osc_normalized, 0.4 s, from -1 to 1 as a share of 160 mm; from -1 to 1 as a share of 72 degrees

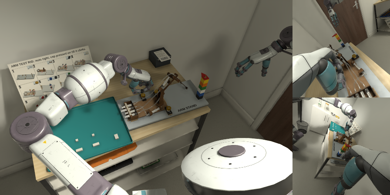R 805 -449 222, 0 1 -100, 9 100 1, 119, tips 21 -14 152, 30 130 154, 6 130 155. L 771 153 155, 1 -4 -100, -31 95 -5, 3, tips 24 -40 133, 27 -72 135, 9 -55 79. Base. Camera -36 240 1015, 66 -9 -75, -10 -99 4

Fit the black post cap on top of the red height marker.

[0.000, 0.000, 0.000, 0.000, 0.000, 0.000, -1.00, 0.000, 0.000, 0.000, 0.000, 0.000, 0.000, 0.000, 0.000, 0.000, 0.093, -0.553, 0.159, 0.000, 0.000, 0.000, 1.00, 0.000, 0.000, 0.000, 0.000, 0.000, 0.000, 0.000, 0.000, 0.000, 0.000, 0.000, 0.000]
